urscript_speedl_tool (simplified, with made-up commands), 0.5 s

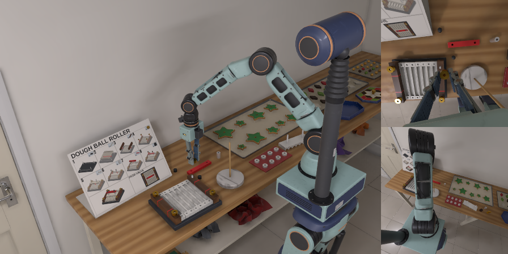R -51 1055 1457, 0 100 0, 65 0 76, 25. Base. Camera 1210, -3 52 85, 100 6 0

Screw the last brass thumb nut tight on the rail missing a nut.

speedl(in_tool([0.003, -0.018, 0.104, -0.01, 0.01, -0.54]), a=5)
rq_move(231)
set_base([0.000, 0.000, 0.000])
